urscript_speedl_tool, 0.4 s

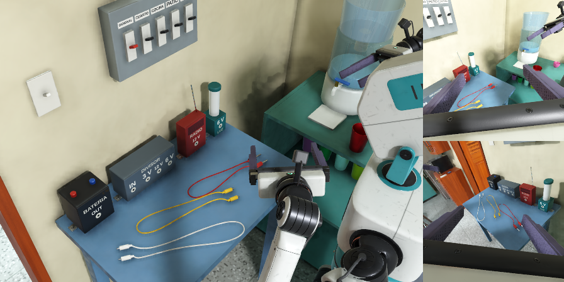R 444 717 1074, -88 39 -27, -11 39 91, 128. L 175 666 694, 6 30 95, 99 -11 -3, 128. Base. Camera 1111, 1 68 74, 100 -1 0

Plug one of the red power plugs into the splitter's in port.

speedl(in_tool([0.000, 0.000, 0.000, 0.00, 0.00, 0.00]), a=5) # right
rq_move(0) # right
speedl(in_tool([0.000, 0.000, 0.000, 0.00, 0.00, 0.00]), a=5) # left
rq_move(0) # left
set_base([0.009, 0.000, -0.133])
